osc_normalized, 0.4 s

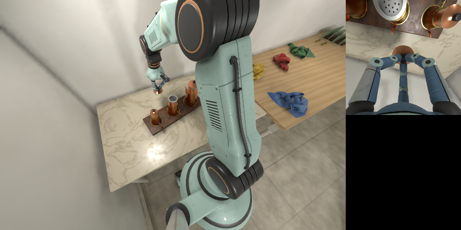R 519 55 194, 0 1 -100, 16 99 1, 10, tips 0 -13 146, 11 7 146, -11 7 146. Base. Camera 30 181 701, 47 -22 -86, -42 -91 0

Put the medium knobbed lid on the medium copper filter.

[-0.418, -0.285, 0.224, 0.000, 0.000, 0.000, 1.00, 0.000, 0.000, 0.000, -0.002, -0.008, -0.002, 0.000, 0.000, 0.000, 0.000, 0.000, 0.000]
